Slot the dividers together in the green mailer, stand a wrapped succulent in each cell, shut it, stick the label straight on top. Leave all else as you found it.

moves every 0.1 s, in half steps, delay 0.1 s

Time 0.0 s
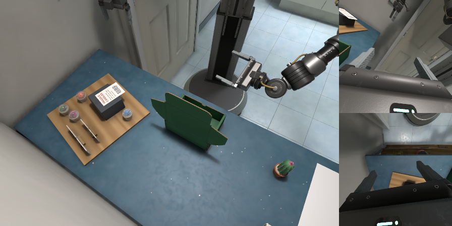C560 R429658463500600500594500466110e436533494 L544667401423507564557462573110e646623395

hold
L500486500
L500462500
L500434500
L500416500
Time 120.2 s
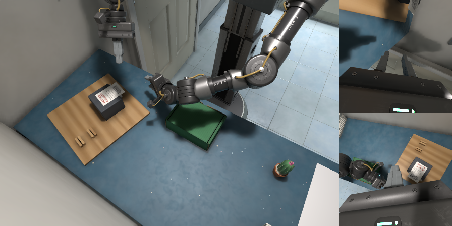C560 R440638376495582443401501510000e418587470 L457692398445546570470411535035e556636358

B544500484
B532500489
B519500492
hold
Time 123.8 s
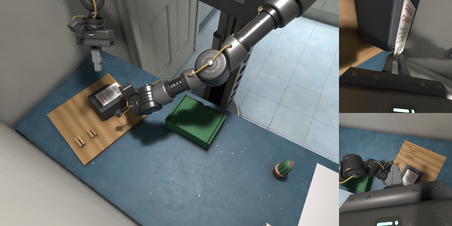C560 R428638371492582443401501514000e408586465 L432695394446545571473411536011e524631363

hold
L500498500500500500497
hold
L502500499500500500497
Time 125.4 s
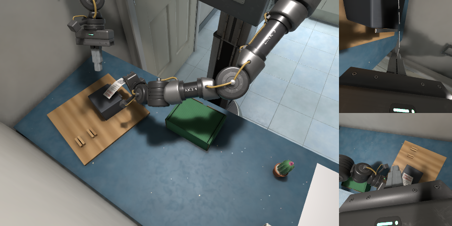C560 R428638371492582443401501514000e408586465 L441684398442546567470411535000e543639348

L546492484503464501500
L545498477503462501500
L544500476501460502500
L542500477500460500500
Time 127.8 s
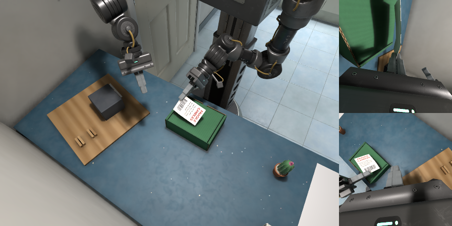C560 R473661359525583450411499455000e419601444 L502683367441546434469411466000e596681417

R594548477500464500500 L527522486497478499500e503494563
R596548476500462500500 L514534493498488501500e513496529
R595550474501462502500 L505542497
R596550474503462501500 L501540497
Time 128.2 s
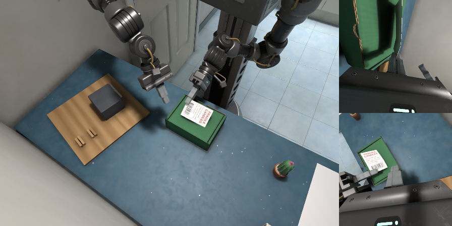C560 R493672354537584459426499432000e430608433 L505690366446546429472411464000e599680425

R593548475502464499500 L500532500
R594548477500464500500 L500518500
R593548480500464500500
R588546480500464500500 L500500500
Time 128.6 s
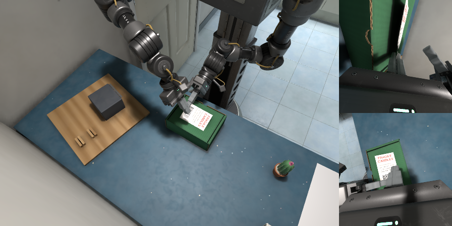C560 R510681350545584469444500417000e445612421 L505694366446545429472411464000e601680423

R579542480500468500500
R562532484501476502500
R540520491501484502500
R517508498
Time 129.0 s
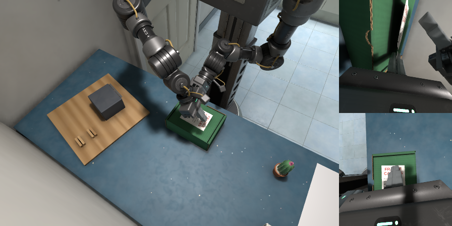C560 R523688347549584479460500408000e459613413 L505694365446545429472411464000e601680423

R503502501
hold
hold
hold
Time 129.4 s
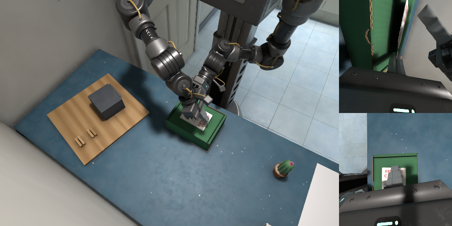C560 R524688347549584479461500408000e460613413 L505694366446545429472411464000e601680423

R505516497499500498500
R506532495
R506536495
R504530496
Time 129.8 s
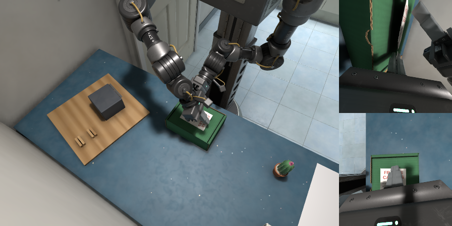C560 R525693346550584479461500408000e462616413 L505694366446545429472411464000e601680423

R502524499
R500518500 L501500502500500500512
R500510500
L496500502
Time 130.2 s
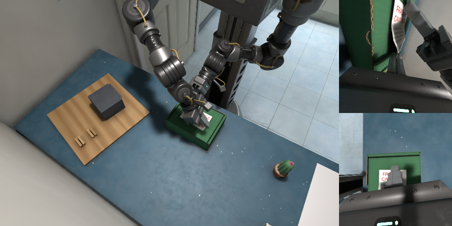C560 R525696346550584478461500408000e464617413 L505694366446545429472411464012e601680423

hold
R500506500500500500500 L501498502
L513490513
L523482528
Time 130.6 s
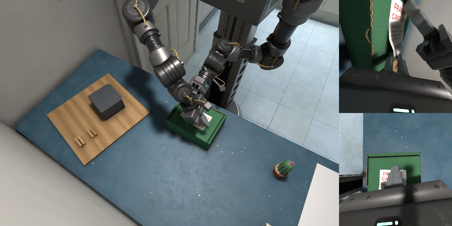C560 R525696346551584478461500408000e464618413 L506693367446545429472411464012e601680424

L532476540
L531480543
L517504529
L500526513501498502500
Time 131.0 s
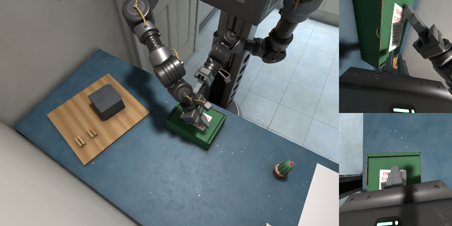C560 R525696346550584478461500408000e464618413 L511690375446545429472411464012e606678432

L495534503
L497526499
L499514498
hold
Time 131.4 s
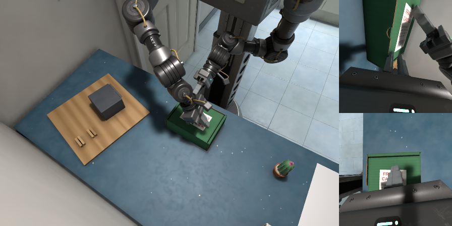C560 R525696346550584478461500408000e464618413 L511695375446545429473411464012e607678431

hold
R488506508 L499506498
R475504517 L499508498
R463504523
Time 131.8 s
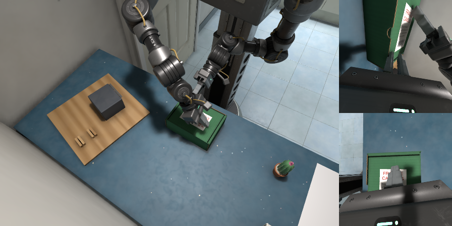C560 R524696347550584478461500408000e461618414 L511695376446545429473411464011e607678431

R455504527
R452504529 L501508497501500497500
R452504529
R454504528
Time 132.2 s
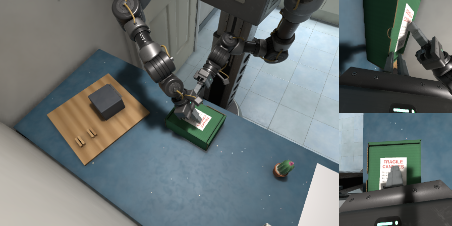C560 R514696353551583478461499408000e452618419 L510695376445545429473410464011e607678430

R454504528
R456504529
R457504526
R461504524
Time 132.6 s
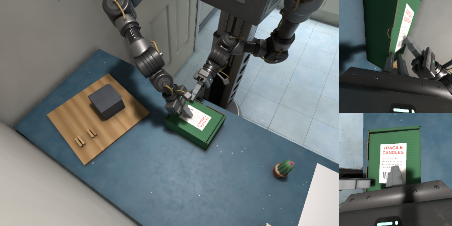C560 R506696358550583478461500408000e444618424 L510695376445544429473410464011e607678430

R465504520
R478504514
hold
hold
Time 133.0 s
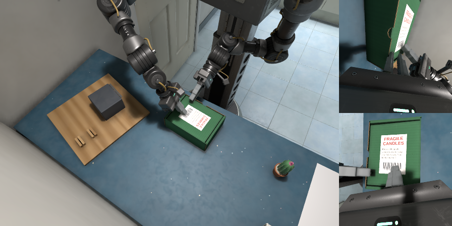C560 R502696361551583478461499408000e440618427 L510695376445544429473410464011e607678430

hold
R497484499 L507486501
R495464503500502500540 L514468502501500497539e497498513
R484448513499508498540 L529458492501502497500e516498501
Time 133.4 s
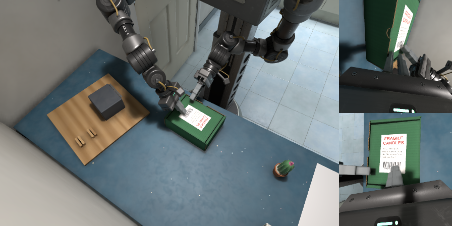C560 R502693360550583478460500408000e438616428 L511692376446545429473411464012e607678432

R472446528498516496540 L547464478500504500500
R455444543497526495540 L570472460500508500500
R444446553496532493535 L583480447500510500500
R440448555496532493500 L588482440500510500500
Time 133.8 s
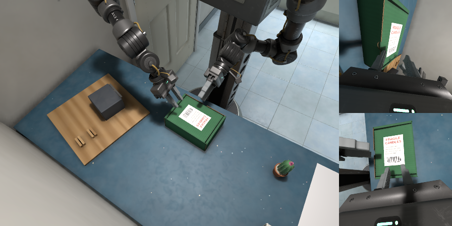C560 R493681369548581468445499416044e425613441 L525686369442546432470411465050e621677423

R447454549496530493500 L590482439500508500500
R460466536497522495500 L589482441500510500500e623440371
R473478523498514496500 L589484441500510500500e625416354
R488490511499506498500 L587484442500510500500e615392354
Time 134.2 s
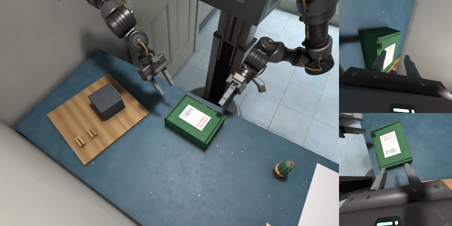C560 R484674377545579458432500426050e416612454 L543682357438546437468411467050e647665398

L580486446500508500500e599380367
L560488459500506500500
L538494474500504500500
L519496488
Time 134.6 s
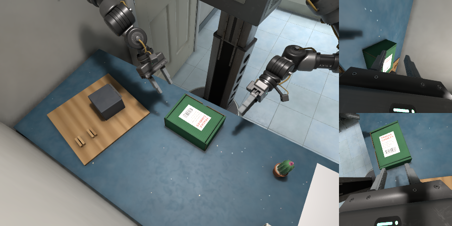C560 R484673377545579458432500427050e415612456 L556680348435546440467411468050e662644376

R498500501
hold
hold
hold
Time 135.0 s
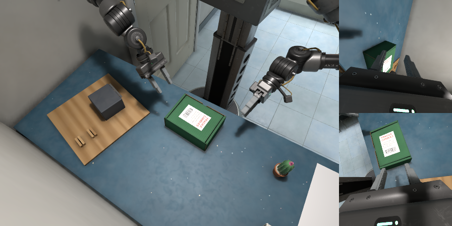C560 R484673377545579458432500427050e416612455 L557679348435546440467411469050e663643375

hold
hold
hold
hold
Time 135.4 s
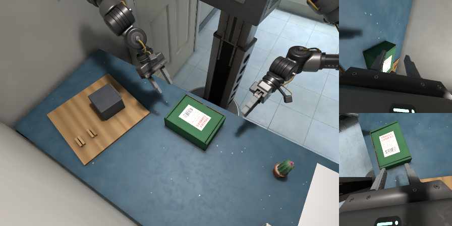C560 R484673377545579458432500427050e416612455 L557679348435546440467411469050e663643375

hold
hold
hold
hold
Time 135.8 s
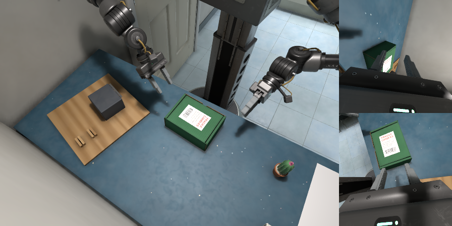C560 R484673377545579458432500427050e416612455 L557679348435546440467411469050e663643375

done
